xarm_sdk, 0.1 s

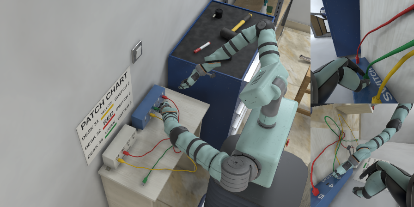R 488 -251 1032, 73 4 -68, -4 100 2, 16, tips 12 20 104, 13 59 105, 5 37 62. L 589 -176 855, 73 -1 -69, -2 100 -3, 2, tips 15 -29 104, 14 -49 105, 5 -38 53. Camera 8 892 2310, 32 -57 -76, -88 -48 -1
right.set_servo_cartesian([487.5, -250.7, 1032.1, 178.6, 47.3, -178.8])
right.set_gripper_position(166)
right.move_thumb(12.4, 19.6, 104.2)
right.move_index(12.9, 59.0, 105.2)
right.move_middle(5.4, 37.1, 61.8)
left.set_servo_cartesian([589.1, -176.0, 854.9, -177.2, 46.5, -177.0])
left.set_gripper_position(24)
left.move_thumb(15.1, -28.9, 103.6)
left.move_index(14.1, -49.3, 105.1)
left.move_middle(5.2, -38.1, 53.1)

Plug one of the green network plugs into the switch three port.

right.set_servo_cartesian([488.8, -250.5, 1031.5, 178.7, 47.2, -178.7])
right.set_gripper_position(171)
right.move_thumb(12.6, 18.9, 104.4)
right.move_index(12.9, 58.7, 105.2)
right.move_middle(5.3, 37.1, 61.4)
left.set_servo_cartesian([597.1, -173.3, 854.6, -177.2, 46.8, -176.7])
left.set_gripper_position(0)
left.move_thumb(17.5, -61.3, 85.2)
left.move_index(19.9, -17.1, 85.2)
left.move_middle(5.1, -37.7, 52.7)
